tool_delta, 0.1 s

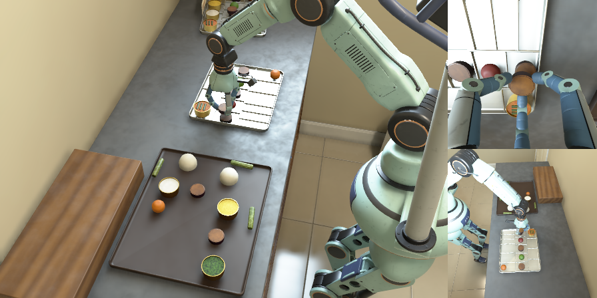R -8 1013 1138, 1 100 -1, -70 0 -72, 36, tips 0 -27 146, 22 13 146, -22 13 146. Base. Camera 1067, -1 73 68, 100 1 0

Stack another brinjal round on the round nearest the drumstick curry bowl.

R500499500500500500485t500504499i495496498m506497498 B500500500
